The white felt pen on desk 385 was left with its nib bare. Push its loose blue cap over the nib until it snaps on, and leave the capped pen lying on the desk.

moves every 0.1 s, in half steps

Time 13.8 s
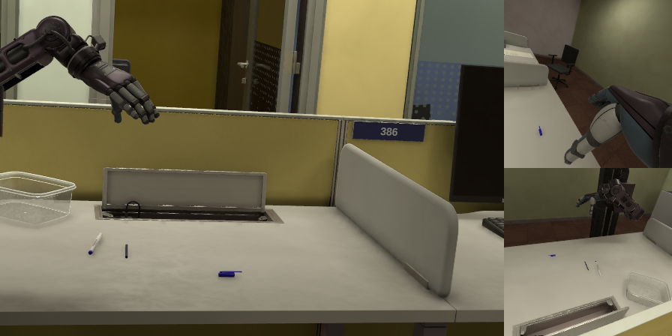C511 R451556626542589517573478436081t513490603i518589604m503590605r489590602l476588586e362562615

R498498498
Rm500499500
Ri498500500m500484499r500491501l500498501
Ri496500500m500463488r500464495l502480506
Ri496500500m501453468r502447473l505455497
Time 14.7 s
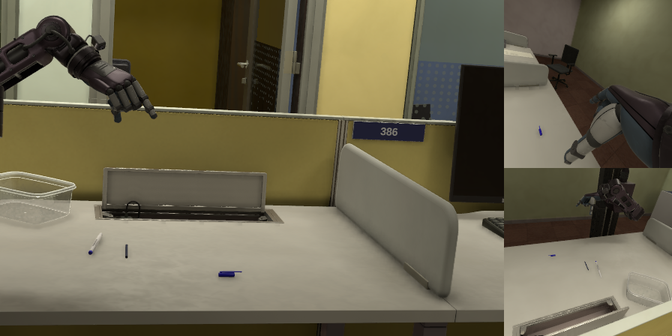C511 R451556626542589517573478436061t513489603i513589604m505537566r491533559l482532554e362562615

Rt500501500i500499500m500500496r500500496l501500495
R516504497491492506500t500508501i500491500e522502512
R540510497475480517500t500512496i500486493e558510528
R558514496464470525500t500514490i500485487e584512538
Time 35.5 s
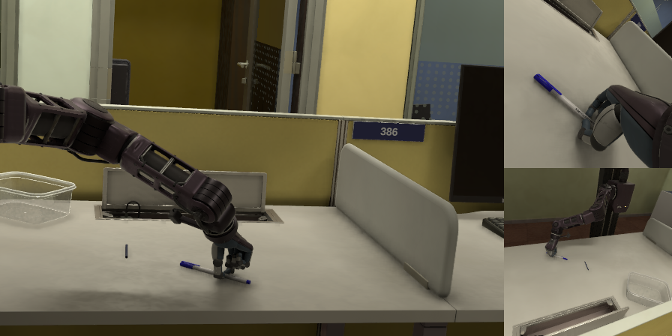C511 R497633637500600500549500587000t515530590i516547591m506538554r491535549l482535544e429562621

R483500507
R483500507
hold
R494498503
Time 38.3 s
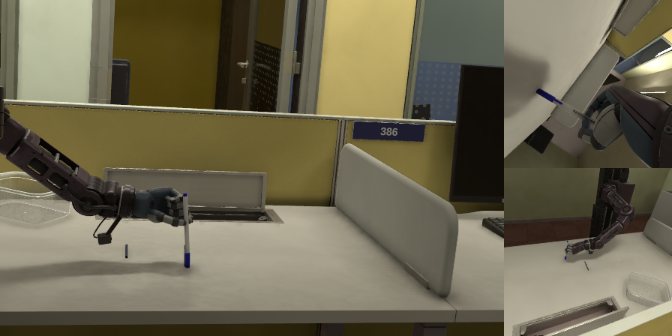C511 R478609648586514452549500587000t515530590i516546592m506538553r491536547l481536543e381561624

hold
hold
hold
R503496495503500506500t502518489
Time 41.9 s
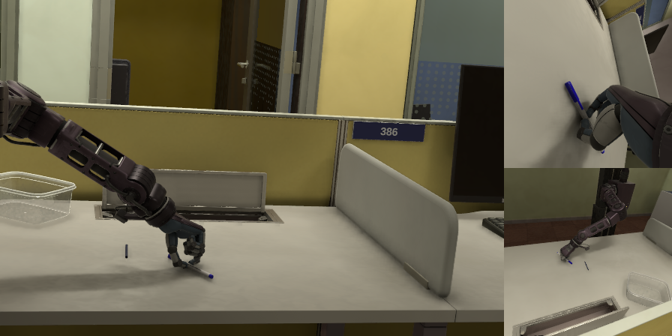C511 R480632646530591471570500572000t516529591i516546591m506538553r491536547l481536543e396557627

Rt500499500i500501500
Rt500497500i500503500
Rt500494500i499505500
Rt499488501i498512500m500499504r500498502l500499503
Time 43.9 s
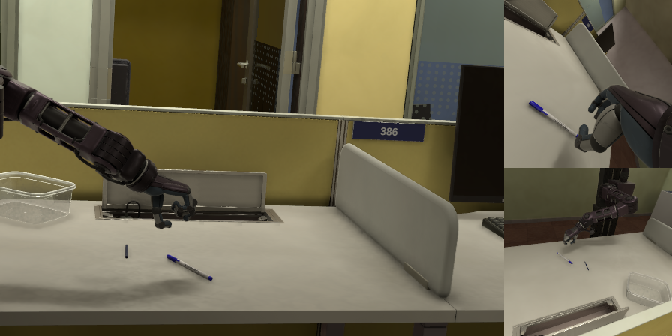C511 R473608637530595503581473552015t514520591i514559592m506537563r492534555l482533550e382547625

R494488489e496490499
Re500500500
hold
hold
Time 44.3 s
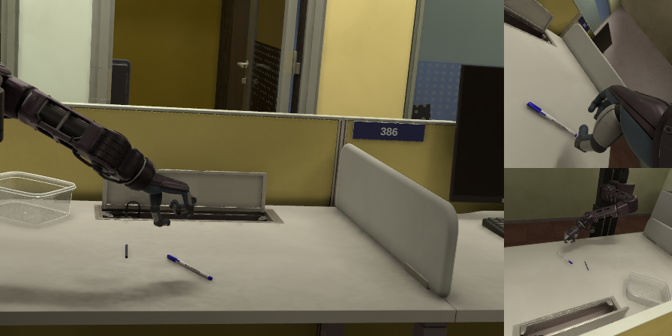C511 R473607637530595503582473551015t514520591i514559592m506537563r492534555l482533550e381545625

hold
R498500500
hold
R498500498
R498500498
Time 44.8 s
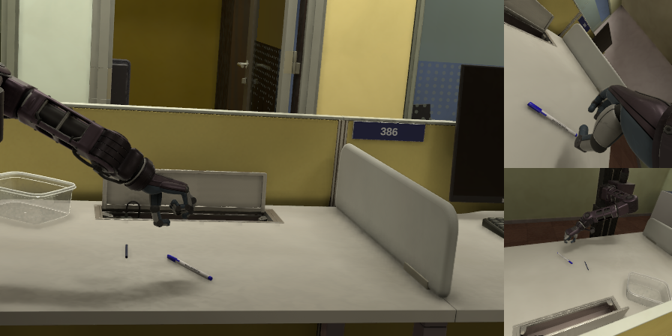C511 R473608637530595503582473551015t514520591i514559592m506537563r492534555l482533550e381546625

hold
hold
hold
hold
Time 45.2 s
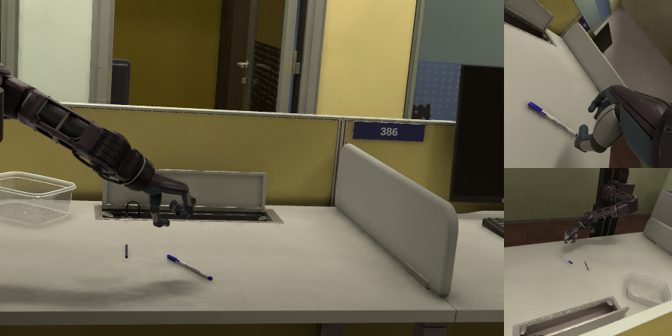C511 R473608637530595503582473551015t514520591i514559592m506537563r492534555l482533550e381546625

hold
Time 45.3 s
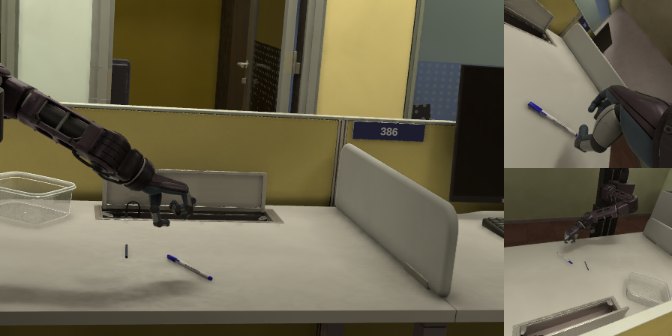C511 R473608637530595503582473551015t514520591i514559592m506537563r492534555l482533550e381546625

hold
hold
hold
hold
hold
hold
hold
R498498498
done
